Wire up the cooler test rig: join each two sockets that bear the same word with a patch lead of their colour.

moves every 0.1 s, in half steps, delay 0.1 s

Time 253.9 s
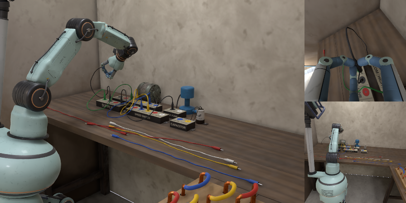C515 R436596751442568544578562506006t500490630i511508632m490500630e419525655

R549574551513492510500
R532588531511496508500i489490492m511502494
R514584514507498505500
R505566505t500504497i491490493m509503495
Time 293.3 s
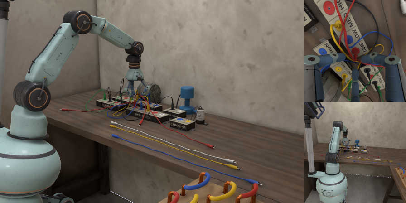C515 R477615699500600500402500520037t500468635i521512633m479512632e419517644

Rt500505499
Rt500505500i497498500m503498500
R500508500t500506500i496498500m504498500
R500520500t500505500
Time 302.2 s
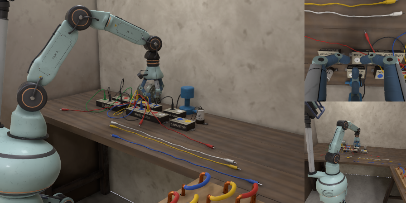C515 R504605651503600498475503597027t500478633i518511633m481511633e424513627

R555512427499576496500
R553514426499578494500
R553514426499578494500
R553514426501578494500
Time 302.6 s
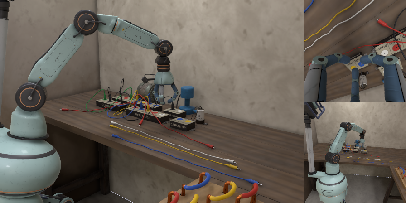C515 R516608635503600496534503594027t500478633i519511633m481511633e432517623

R553514426501576494500
R555514423501578494500
R557514421501580492500
R560516419501580492500
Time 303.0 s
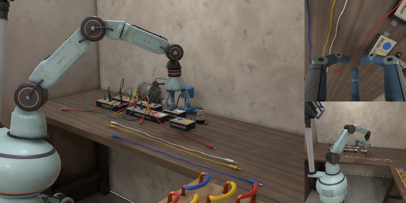C515 R528611618504600494581500559027t500478633i519511633m481511633e442524617

R560516419501576494500
R562516416501572492500
R562516414501570492500
R560518415501564494500
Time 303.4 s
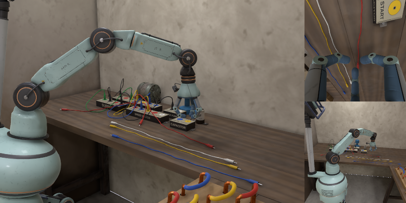C515 R541615600505600493600495504027t500478633i519511633m481511633e453536608

R555522423501552494500
R549526436499540494500
R534528456499524496500
R520526472500510498500
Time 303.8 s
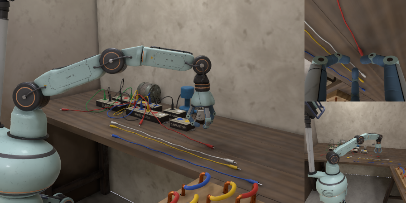C515 R553620583505600492593492464027t500478633i519511633m481511633e463556597

R510516487
hold
hold
hold
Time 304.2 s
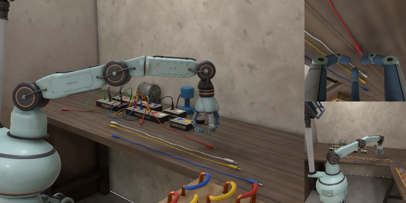C515 R556623580505600492591492460027t500478633i519511633m481511633e466565594

hold
R493472493
R486446486
R482436481
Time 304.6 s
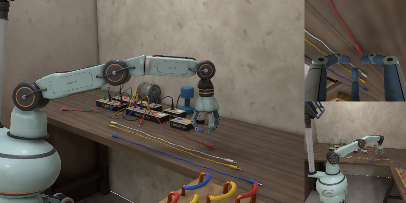C515 R555621579506599492591491460027t500478633i519511633m481511633e465563594

R483438479
R480438481
R480438481
R480438481
